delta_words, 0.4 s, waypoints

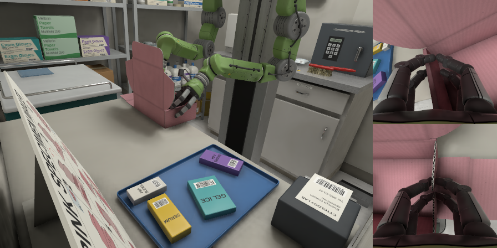R -147 370 944, -26 91 -31, -67 5 74, 0, tips 19 -7 146, 18 6 145, -18 7 145, -18 -6 146. L -31 342 764, -61 56 -55, -39 40 83, 0, tips 18 9 145, 18 -6 140, -18 -13 147, -18 19 145. Base. Camera 1279, 2 46 89, 100 -5 0

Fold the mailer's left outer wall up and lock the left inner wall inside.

R left 1 down 1 near 1 tipaway 0t499523486i499468479m499466477r500533478 L right 3 down 15 near 1 tipaway 1 tipright 1t500478487i500522488m500538476r500471485 B500500500
